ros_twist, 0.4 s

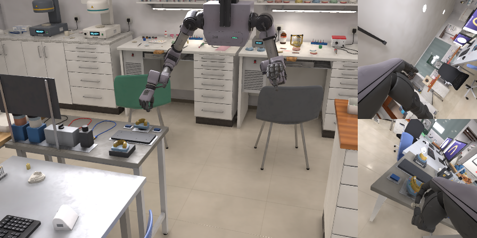R 372 -416 69, 0 0 -100, 99 -15 0, 0, tips 15 35 108, 22 56 109, 5 43 68, -12 41 60, -27 38 55. L 559 338 376, 80 19 -57, -60 25 -76, 96, tips 15 12 123, 26 -105 124, 5 -106 125, -16 -106 122, -40 -102 103. Base. Camera 2343 451 958, -87 -29 -40, -31 95 -3

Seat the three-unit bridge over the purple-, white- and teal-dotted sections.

right_twist: {linear: {x: 0.034, y: -0.011, z: 0.019}, angular: {x: 0.00, y: -0.01, z: -0.71}}
right_gripper: {position: 0.000}
right_thumb: {thumb_x: 0.000, thumb_y: 0.000, thumb_z: 0.000}
right_index: {index_x: 0.000, index_y: 0.000, index_z: 0.000}
right_middle: {middle_x: 0.000, middle_y: 0.000, middle_z: 0.000}
right_ring: {ring_x: 0.000, ring_y: 0.000, ring_z: 0.000}
right_little: {little_x: 0.000, little_y: 0.000, little_z: 0.000}
left_twist: {linear: {x: 0.000, y: 0.000, z: 0.000}, angular: {x: 0.00, y: 0.00, z: 0.00}}
left_gripper: {position: 0.096}
left_thumb: {thumb_x: 0.000, thumb_y: 0.000, thumb_z: 0.000}
left_index: {index_x: 0.000, index_y: 0.000, index_z: 0.000}
left_middle: {middle_x: 0.000, middle_y: 0.000, middle_z: 0.000}
left_ring: {ring_x: 0.000, ring_y: 0.000, ring_z: 0.000}
left_little: {little_x: 0.000, little_y: 0.000, little_z: 0.000}
cmd_vel: {linear: {x: 0.000, y: 0.000}, angular: {z: 0.000}}
